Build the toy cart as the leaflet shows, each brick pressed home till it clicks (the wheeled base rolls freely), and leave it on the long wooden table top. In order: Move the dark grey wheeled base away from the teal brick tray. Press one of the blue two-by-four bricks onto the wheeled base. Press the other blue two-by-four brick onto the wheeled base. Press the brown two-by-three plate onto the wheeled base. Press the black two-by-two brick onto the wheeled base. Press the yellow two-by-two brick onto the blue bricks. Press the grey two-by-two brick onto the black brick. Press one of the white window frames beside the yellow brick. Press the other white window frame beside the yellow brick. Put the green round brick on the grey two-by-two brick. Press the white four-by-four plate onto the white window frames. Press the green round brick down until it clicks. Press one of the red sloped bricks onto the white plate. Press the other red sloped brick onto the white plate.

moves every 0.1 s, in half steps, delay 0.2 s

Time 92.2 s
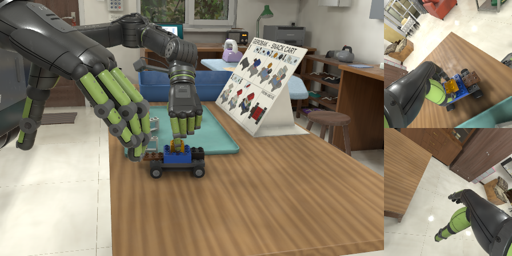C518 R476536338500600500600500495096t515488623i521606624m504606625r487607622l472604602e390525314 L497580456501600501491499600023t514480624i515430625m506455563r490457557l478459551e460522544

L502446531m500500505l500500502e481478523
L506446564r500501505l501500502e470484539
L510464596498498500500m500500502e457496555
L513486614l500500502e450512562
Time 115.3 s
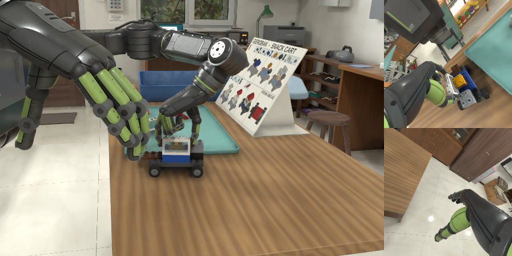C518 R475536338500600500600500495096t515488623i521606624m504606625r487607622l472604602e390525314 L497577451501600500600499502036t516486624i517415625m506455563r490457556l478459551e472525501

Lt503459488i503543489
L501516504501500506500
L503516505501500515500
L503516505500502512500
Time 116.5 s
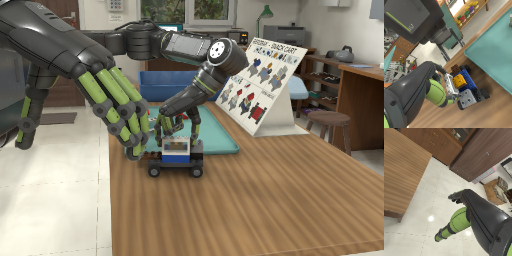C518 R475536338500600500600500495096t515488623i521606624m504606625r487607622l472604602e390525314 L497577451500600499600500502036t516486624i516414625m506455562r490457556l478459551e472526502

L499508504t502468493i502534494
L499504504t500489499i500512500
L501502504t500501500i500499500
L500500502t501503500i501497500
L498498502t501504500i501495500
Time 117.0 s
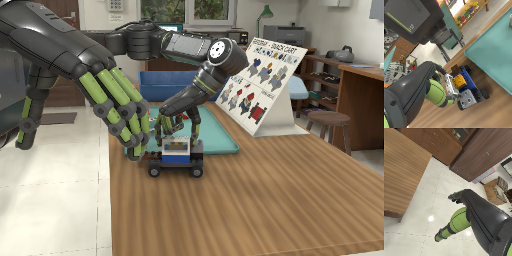C518 R476536338500600500600500495096t515488623i521606624m504606625r487607622l472604602e390525314 L497577451500600499600500502038t515487624i516414625m506455562r490457556l478459551e472526502

L498494502t500514499i500490500m500501505r500502504l500500503
L497476504t499511500i499493500m500501506r500501503l500501503
L497456506500498500500t499506500i499500500m500500506r500502507l501502506
L492438523500488500500i499504500m500500506r500500504l500501503e497464528
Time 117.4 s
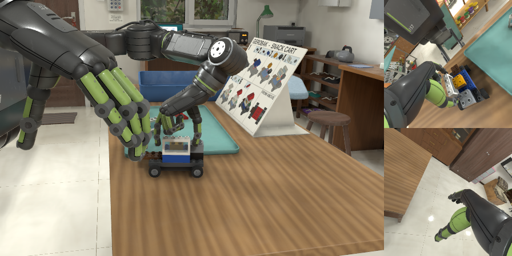C518 R476536338500600500600500495096t515488623i521606624m504606625r487607622l472604602e390525314 L497576451500600500600500502051t516497624i516405625m506456565r490458558l478459553e472526502

L483430548500478500500t500498500m500500506r500500504l500500503e492458566
L472452584500470500500r500500502l500500502e483474611
L463486609500464500500r500500502e469498641
L459510618500462502500e457506640
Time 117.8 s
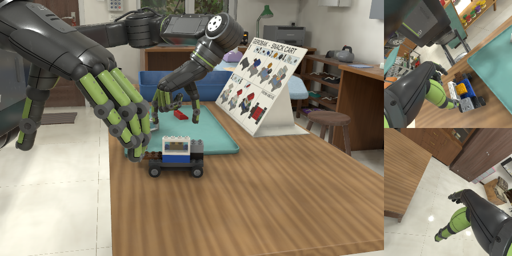C518 R476536337500600500600500495096t515488623i521606624m504606625r487607622l472604602e390525314 L495563458501600500599499513052t515499624i515408625m506456573r490459563l478460557e471519509

L459520620500462502500r500501501l501500501
L459524616500464502500r500501501
L460526615500464502500r500501501e424520612
L462526613500464500500l500501501e416516600
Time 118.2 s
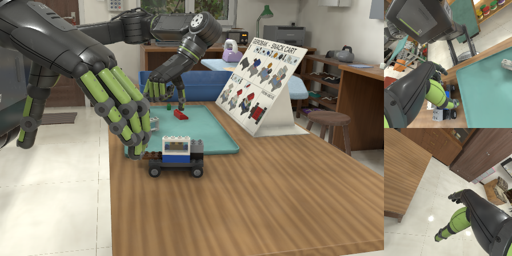C518 R476536338500600500600500495096t515488623i521606624m504606625r487607622l472604602e390525314 L487566484501600500591499541051t515498624i515408625m506456574r490459565l479460559e462519541

L463524609500464500500e410514589
L465524597500468502500
L471522586500474502500
L477520569500482500500
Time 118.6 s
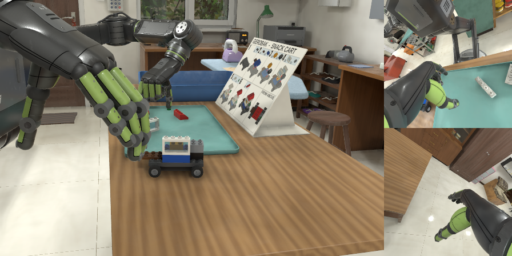C518 R476536338500600500600500495096t515488623i521606624m504606625r487607622l472604602e390525314 L478571508501600500577500564051t515498624i515408625m506456574r490460566l479461560e444523563

L482518554500488500500
L487516538
L491516527
L495510513502500500500
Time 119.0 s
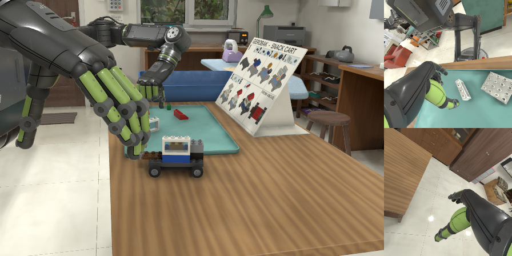C518 R475536338500600500600500495096t515488623i521606624m504606625r487607622l472604602e390525314 L474576522500600499568500573051t515498624i515408625m506456574r490460566l479461560e430527573

L499502504
hold
hold
hold
hold
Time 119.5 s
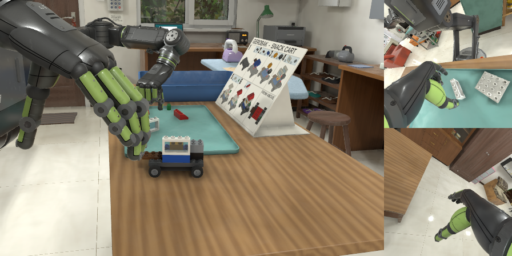C518 R476536338500600500600500495096t515488623i521606624m504606625r487607622l472604602e390525314 L473578524500600500568500573051t515498624i515408625m506456574r490460566l479461560e428528574

hold
L500500500
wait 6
L500514500
L500530500
L500536500
L500534502
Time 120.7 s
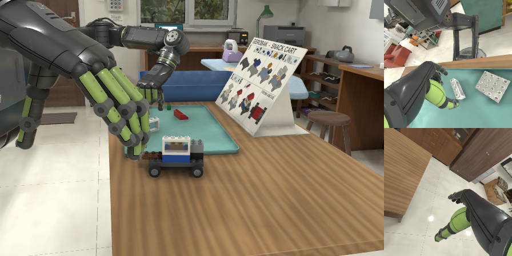C518 R476536338500600500600500495096t515488623i521606624m504606625r487607622l472604602e390525314 L473579524500600500568500573051t515498624i515408625m506456574r490460566l479461560e428528574

L500526502
L498518500
L498510500
hold
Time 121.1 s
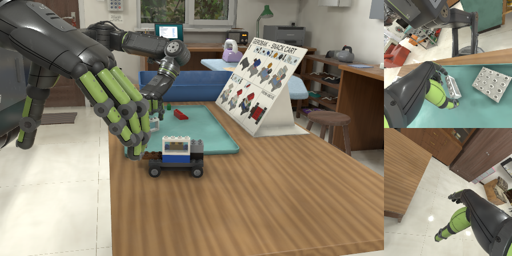C518 R476536338500600500600500495096t515488623i521606624m504606625r487607622l472604602e390525314 L473587524500600500568500573051t515498624i515408625m506456574r490460566l479461560e428530574

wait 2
Lt500494500i500506500
hold
Lt500494500i500506500
Lt500495500i500506500
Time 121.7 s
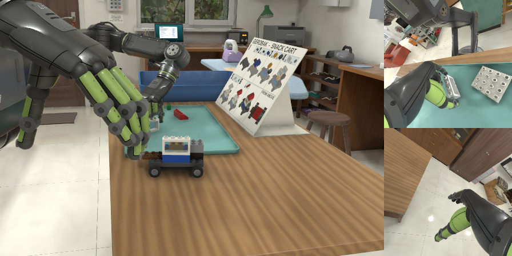C518 R476536338500600500600500495096t515488623i521606624m504606625r487607622l472604602e390525314 L473588524500600500568500573049t515497624i515409625m506456574r490460566l479461560e428530574

Lt500495500i500506500
Lt500499500i500501500
Lt500493500i500507500m500500499r500500499l500499499
Lt501486499i501514499m500500497r500500497l501500497
Lt501482499i502518499l501500497
Lm500500497r500500497l501499497
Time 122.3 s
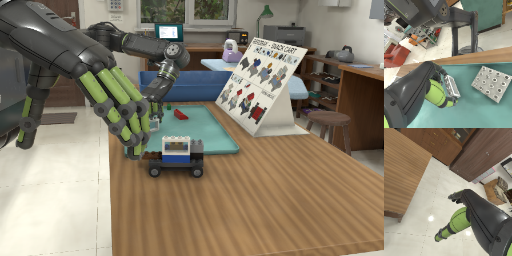C518 R476536338500600500600500495096t515488623i521606624m504606625r487607622l472604602e390525314 L473588524500600500568500573040t515492624i515416625m506456574r490460566l479461560e428530574

Lt501481498i501518498m500500497r500500497l501500497
Lm500500497r500500497l500500498
Lm500500497r500500497l500500498
hold
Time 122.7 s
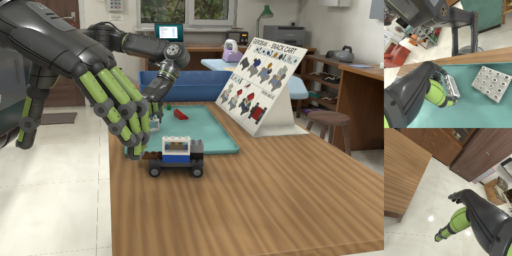C518 R476536338500600500600500495096t515488623i521606624m504606625r487607622l472604602e390525314 L473588524500600500568500573039t515490624i516417626m506456570r490460562l479460556e428530574

Lm500500497r500499497l500499498
L500488500500498500500e496490499
L500472500500490500500m500500497l500499498
L502460490500474500500
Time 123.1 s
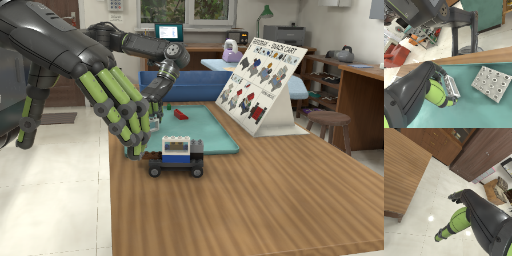C518 R476536338500600500600500495096t515488623i521606624m504606625r487607622l472604602e390525314 L473588524500600500568500573038t515490624i515417625m506456566r491460558l479460553e428530574

L507456475500454500500i502519498m500499498r499499499l500499499
L513458462500442500500
L517468452498438500500
L520474449498438500500r500498499
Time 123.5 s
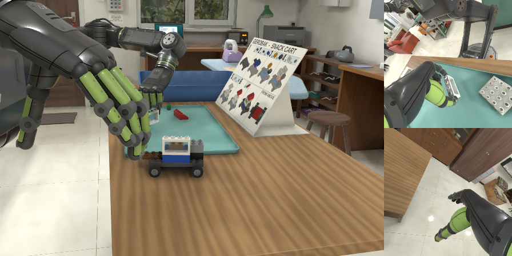C518 R476536338500600500600500495096t515488623i521606624m504606625r487607622l472604602e390525314 L475580521500600501547499588039t515490624i515417625m506456563r490459557l478459551e425528575

L520478447498438500500
L521476445498438500500e491488502
L518476446500438500500
L518476446500438500500
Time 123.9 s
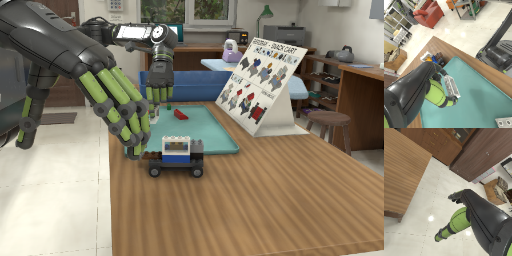C518 R476536338500600500600500495096t515488623i521606624m504606625r487607622l472604602e390525314 L479574509500600500502500600039t515490624i515417625m506455563r490457556l478459551e423527576

L518478446498438498500
L521476445498436498500
L521476445498438500500
L519478445498438500500e544466474
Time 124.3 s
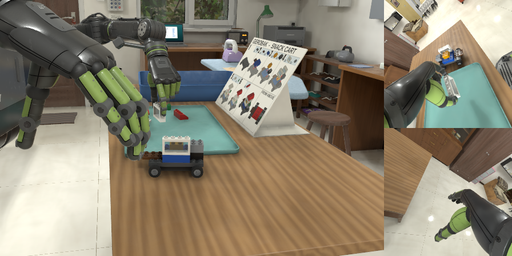C518 R475536338500600500600500495096t515488623i521606624m504606625r487607622l472604602e390525314 L483569497500600501456499590039t515490624i515417625m506455563r490457556l478459551e424524576

L518480446500438500500
L520480447500436502500
L521482443498436502500
L521484445498438500500
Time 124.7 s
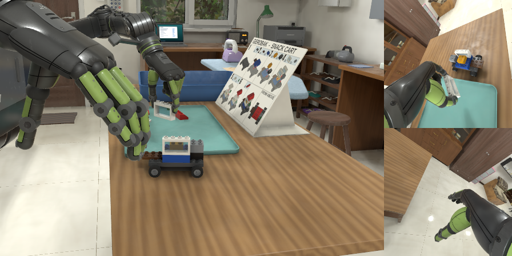C518 R475536338500600500600500495096t515488623i521606624m504606625r487607622l472604602e390525314 L488565485500600501420499560039t515490624i515417625m506455563r490457556l478459551e433518570

L521486445500436500500
L520488447500442500500e568462411
L518492446498454500500e555466415
L514500458500470500500
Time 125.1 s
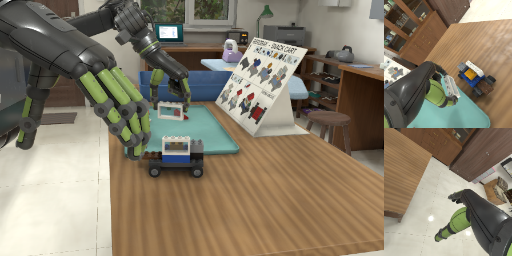C518 R476536338500600500600500495096t515488623i521606624m504606625r487607622l472604602e390525314 L493562472500600501401499516039t515490624i515417625m506455563r490457556l478459551e450510554

L510510471
L505512487
hold
hold
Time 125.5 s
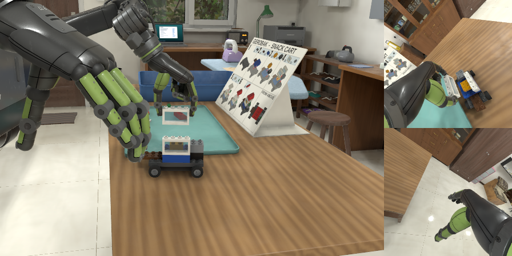C518 R476536337500600500600500495096t515488623i521606624m504606625r487607622l472604602e390525314 L496563463499600501400500498039t515490624i515417625m506455563r490457556l478459551e459505540

L498498502
hold
hold
hold
hold
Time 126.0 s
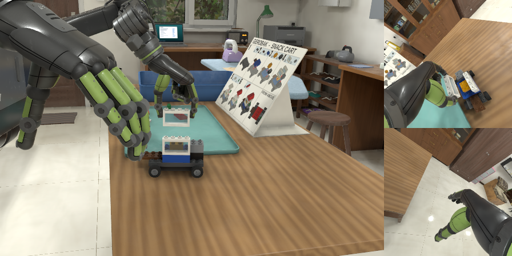C518 R476536338500600500600500495096t515488623i521606624m504606625r487607622l472604602e390525314 L496563463500600501400500498039t515490624i515417625m506455563r490457556l478459551e459505539

hold
hold
L497496504
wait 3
L499514504500498498500
L499528506
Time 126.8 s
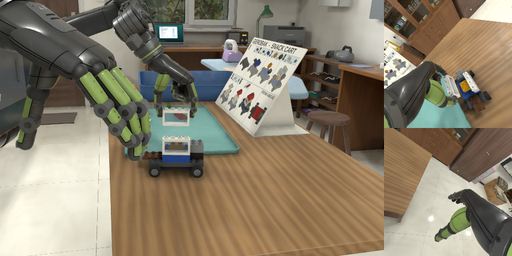C518 R476536338500600500600500495096t515488623i521606624m504606625r487607622l472604602e390525314 L496563463500600501400500498039t515490624i515417625m506455563r490457556l478459551e459505539

L499536504
L500536502
L498532502
L498520502
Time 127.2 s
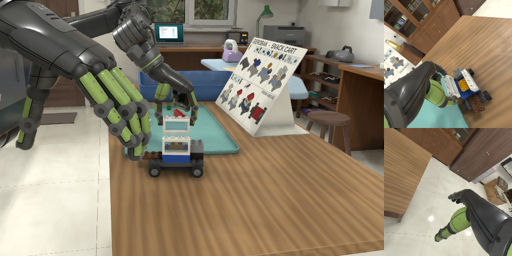C518 R476536338500600500600500495096t515488623i521606624m504606625r487607622l472604602e390525314 L496569464500600501400500497039t515490624i515417625m506455563r490457556l478459551e460508539

L498508502
hold
hold
hold
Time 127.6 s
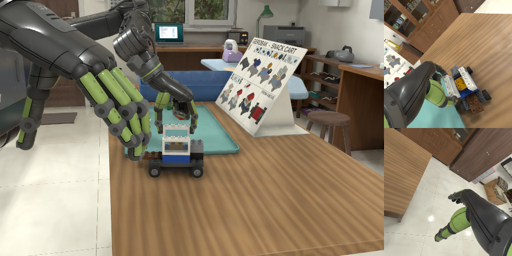C518 R476536338500600500600500495096t515488623i521606624m504606625r487607622l472604602e390525314 L496573464500600501400500497039t515490624i515417625m506455563r490457556l478459551e461511539

hold
L500502500
L500504498
L498506498
L498504498
L498504500
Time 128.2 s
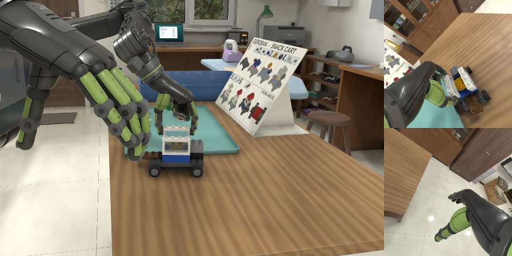C518 R476536338500600500600500495096t515488623i521606624m504606625r487607622l472604602e390525314 L496574463501600501400501497039t515490624i515417625m506455563r490457556l478459551e462511538

Le501496496
L499502504
L500502502
L498502502
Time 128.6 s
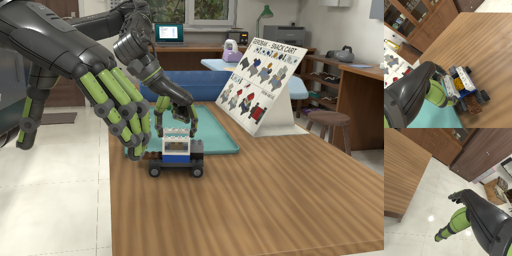C518 R476536338500600500600500495096t515488623i521606624m504606625r487607622l472604602e390525314 L496575463500600501400500497039t515490624i515417625m506455563r490457556l478459551e462512538

hold
hold
hold
hold
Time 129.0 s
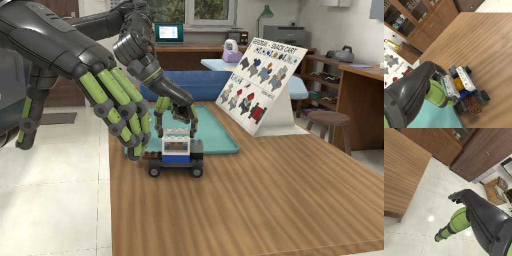C518 R476536338500600500600500495096t515488623i521606624m504606625r487607622l472604602e390525314 L496576463501600501400501497039t515490624i515417625m506455563r490457556l478459551e462512538

L499504504t501471495i503529494m500500501r500500501
L499510504t503458489i505541488
L497514504
L498516502t503457488i504542487m500500499r500500499
L498516502500500500500
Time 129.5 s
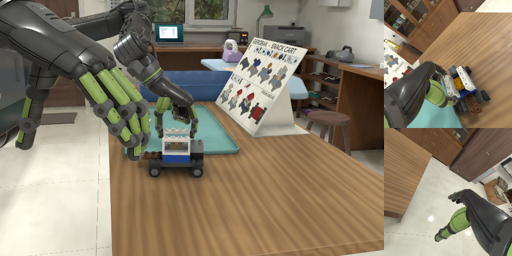C518 R476536338500600500600500495096t515488623i521606624m504606625r487607622l472604602e390525314 L497576463501600501400501497038t515490624i516418625m506455564r490457556l478459551e462512538

L498520502
L498520502501500506500
L500518502500502510500
L498518502500502508500
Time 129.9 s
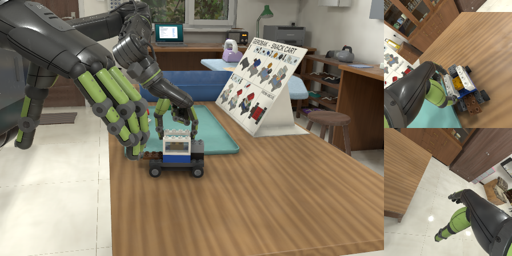C518 R475536338500600500600500495096t515488623i521606624m504606625r487607622l472604602e390525314 L497577463502600500400502496037t515488624i517417625m506455563r490457556l478459551e462513538

hold
L493518503501502494500
L493518503501502486500
hold
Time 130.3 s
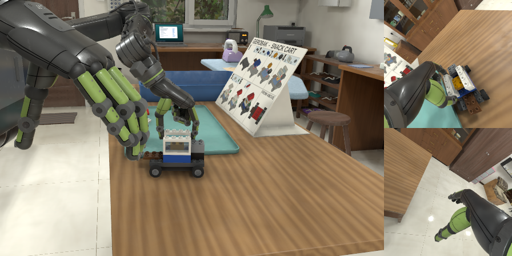C518 R475536338500600500600500495096t515488623i521606624m504606625r487607622l472604602e390525314 L497577463498600501400498496037t515488624i516417625m506455563r490457556l478459551e462513538

hold
L500518502501500504500
L500518502500500508500
L498518502501502506500e501498496
